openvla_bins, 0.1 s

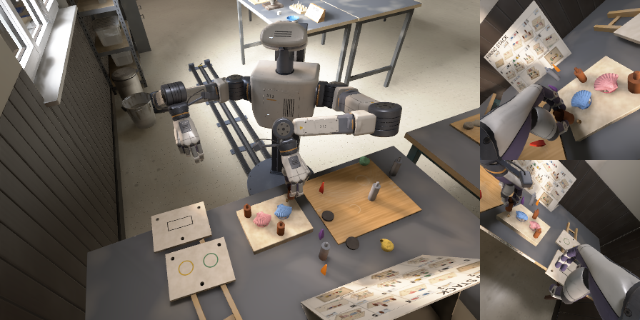R -153 -20 987, 8 70 71, 34 65 -68, 35, tips 15 22 124, 24 72 125, 7 72 126, -10 40 66, -22 39 60. L 180 104 975, 9 70 71, -34 -65 68, 19, tips 15 -30 124, 24 -64 125, 6 -64 125, -10 -43 56, -22 -42 51. Base. Camera 878, -8 -70 -71

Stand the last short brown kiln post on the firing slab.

128 128 128 128 128 128 94 128 128 128 128 128 128 128 128 128 128 128 128 128 128 128 126 129 131 128 128 128 10 128 128 128 128 128 128 127 129 127 128 128 128 128 128 128 128 128 128
